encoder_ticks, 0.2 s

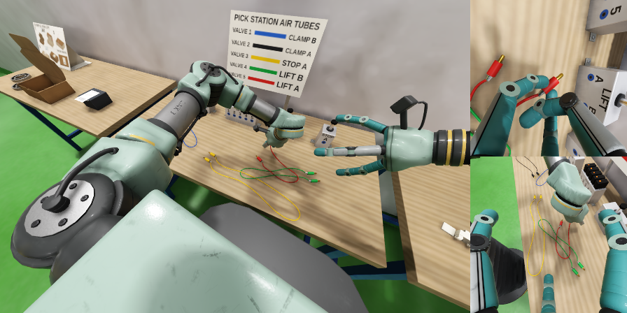R joints 60 34 -35 122 -116 95 -97, 436 -31 318, 9 81 -58, 83 -38 -40, 142, tips 0 -82 147, 71 41 147, -71 41 147. L joints 91 22 -114 94 -150 96 99, 599 176 79, 41 33 -85, 57 63 53, 19, tips 0 -28 102, 12 -2 145, -12 -2 145. Torso joints 430. Base. Head 33 52. Camera 90 40 608, 52 33 -79, 54 -84 0
2728,2438,1652,3437,733,3130,947,142,0,-82,147,71,41,147,-71,41,147,3080,2300,745,3115,336,3137,3171,19,0,-28,102,12,-2,145,-12,-2,145,430,0,0,2048,2419,2638

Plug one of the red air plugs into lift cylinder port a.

2728,2438,1652,3438,733,3130,947,142,0,-82,147,71,41,147,-71,41,147,3082,2310,749,3121,336,3118,3154,4,0,-28,102,-4,0,138,3,1,137,430,0,0,2048,2419,2638
